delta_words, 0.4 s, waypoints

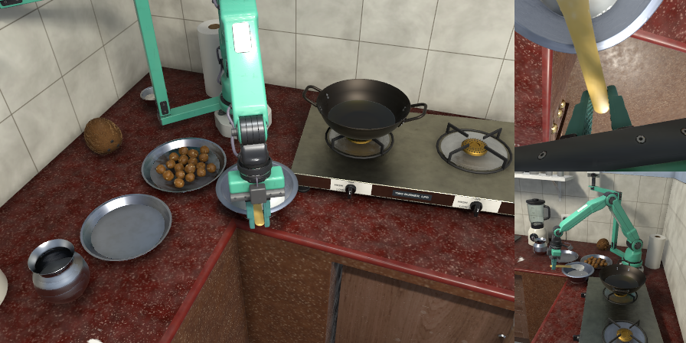R -34 758 715, 1 99 -15, 99 0 10, 21. Camera 867, -3 65 76, 100 5 0

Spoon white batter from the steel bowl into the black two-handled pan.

R up 100 tipaway 10 tipleft 1 close 20
